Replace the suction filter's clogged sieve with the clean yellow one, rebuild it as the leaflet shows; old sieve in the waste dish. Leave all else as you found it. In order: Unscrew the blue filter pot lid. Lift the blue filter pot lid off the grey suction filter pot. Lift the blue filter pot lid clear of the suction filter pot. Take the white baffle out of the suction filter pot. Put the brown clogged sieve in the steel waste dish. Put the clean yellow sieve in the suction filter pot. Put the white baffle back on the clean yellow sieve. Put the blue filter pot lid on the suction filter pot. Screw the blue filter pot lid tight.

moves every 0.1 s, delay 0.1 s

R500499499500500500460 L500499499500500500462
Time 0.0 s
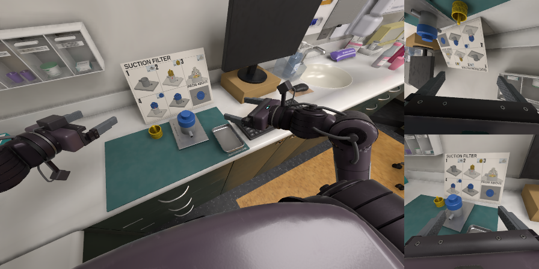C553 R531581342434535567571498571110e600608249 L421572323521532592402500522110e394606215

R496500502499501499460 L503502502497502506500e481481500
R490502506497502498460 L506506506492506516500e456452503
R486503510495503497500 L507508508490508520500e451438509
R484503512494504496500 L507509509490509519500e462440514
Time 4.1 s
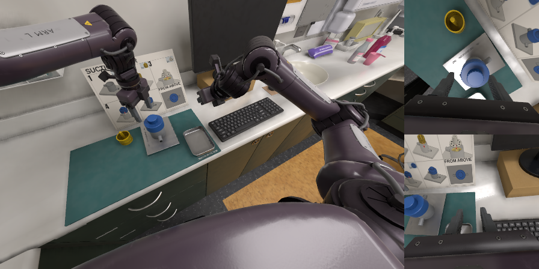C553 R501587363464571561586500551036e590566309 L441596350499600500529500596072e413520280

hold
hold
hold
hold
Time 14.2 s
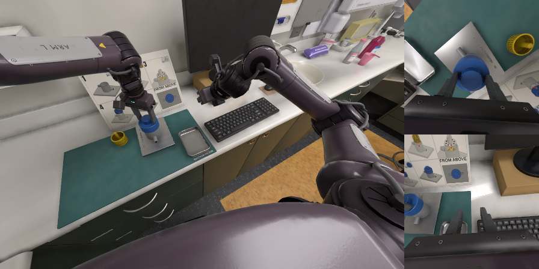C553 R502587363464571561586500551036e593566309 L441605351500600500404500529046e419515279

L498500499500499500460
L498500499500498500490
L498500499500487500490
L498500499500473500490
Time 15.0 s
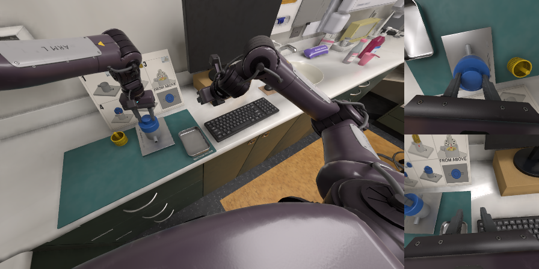C553 R502587364464571561586500551036e593566309 L442605351500600500407500463043e416520281

L499499499501444500500e501503502
L499499499501444500500e503500501
L499499499501445500500e503500501
L499499499501445500500e502501501
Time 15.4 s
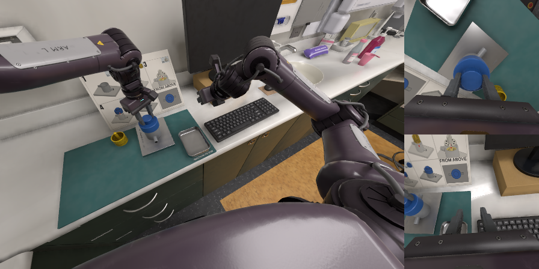C553 R502587364464571561586500551036e593566309 L441605351500600500466500406043e416520281

L499499499501445500500e501501501
L499499499501445500500e501502501
L499499499501445500500e501502501
L499499499501445500500e502501501
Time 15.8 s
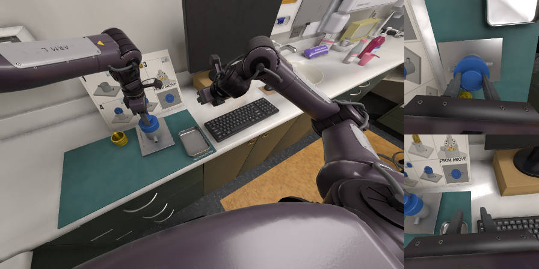C553 R502587364464571561586500551036e593566309 L441605351500600500556500417043e416520281

L499499499501445500500e502501501
L499499499501445500500e501502502
L499499499501445500500e501502502
L498499499501447500500e501503502
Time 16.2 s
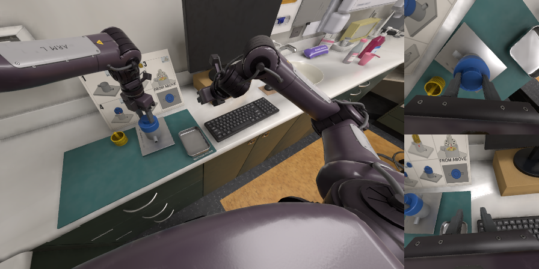C553 R502587364464571561586500551036e593566309 L441605350500600500597500476043e416520281

L498499499501456500500
L498499499501467500515
L498500499501481500500
hold
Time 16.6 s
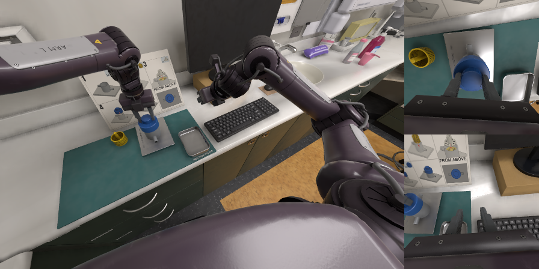C553 R502587364464571561586500551036e593566309 L441605350500600500593500536043e415522281

hold
hold
L500499499500500500500
hold
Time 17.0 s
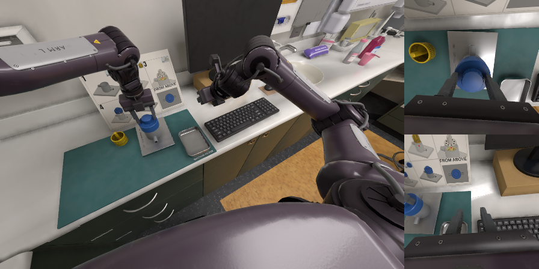C553 R502587363464571561586500551036e593566309 L441605351500600501593500537058e415522281

hold
hold
hold
L500499498500513500500
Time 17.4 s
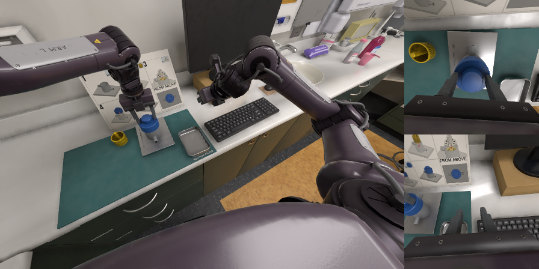C553 R502587363464571561586500551036e593566309 L441605351500600500593500537058e415522281

L500499498500528500500e506494500
L500499498500541500500
L500499498500550500500
L500500498500554500500e509489498
